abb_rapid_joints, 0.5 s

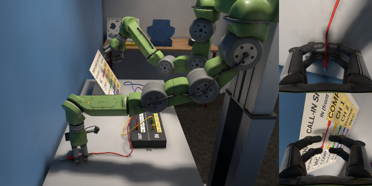R joints 27 -1 64 74 52 -135 -172, 551 -433 259, 46 -21 -87, -87 -31 -38, 15, tips 18 -16 130, 18 16 131, -18 16 130, -18 -16 131. L joints -6 38 21 26 33 -104 -32, 647 135 -3, 0 0 -100, -34 94 0, 5, tips 18 10 130, 18 -10 130, -18 -11 130, -18 11 130. Torso joints 708. Base. Camera 452 921 678, -6 -90 -43, -100 5 3
T_ROB_R: MoveAbsJ [27.2,-1.4,64.0,74.0,51.9,-135.3,-171.6], vmax, fine, tool0;
T_ROB_R: g_MoveTo 15.4;
T_ROB_R: Set_thumb [18.0,-15.9,130.2];
T_ROB_R: Set_index [18.4,15.6,130.6];
T_ROB_R: Set_middle [-18.4,16.0,130.4];
T_ROB_R: Set_ring [-18.4,-15.8,130.5];
T_ROB_L: MoveAbsJ [-6.2,38.1,21.5,26.3,32.7,-103.7,-31.7], vmax, fine, tool0;
T_ROB_L: g_MoveTo 4.8;
T_ROB_L: Set_thumb [18.2,10.5,130.3];
T_ROB_L: Set_index [18.4,-10.3,130.3];
T_ROB_L: Set_middle [-18.4,-10.8,130.3];
T_ROB_L: Set_ring [-18.4,11.1,130.2];
Set_torso [708.1];
Set_base [0.0,0.0,0.0];

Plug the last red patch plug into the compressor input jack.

T_ROB_R: MoveAbsJ [27.1,-1.3,64.0,73.9,51.8,-135.3,-171.6], vmax, fine, tool0;
T_ROB_R: g_MoveTo 15.2;
T_ROB_R: Set_thumb [18.0,-15.8,130.2];
T_ROB_R: Set_index [18.4,15.4,130.5];
T_ROB_R: Set_middle [-18.4,16.3,130.9];
T_ROB_R: Set_ring [-18.4,-15.9,130.6];
T_ROB_L: MoveAbsJ [-6.2,38.4,21.1,26.1,32.6,-103.5,-31.8], vmax, fine, tool0;
T_ROB_L: g_MoveTo 0.0;
T_ROB_L: Set_thumb [18.1,6.3,129.3];
T_ROB_L: Set_index [18.4,-4.0,128.5];
T_ROB_L: Set_middle [-18.4,-7.1,128.6];
T_ROB_L: Set_ring [-18.4,7.6,128.6];
Set_base [0.1,-0.1,0.0];
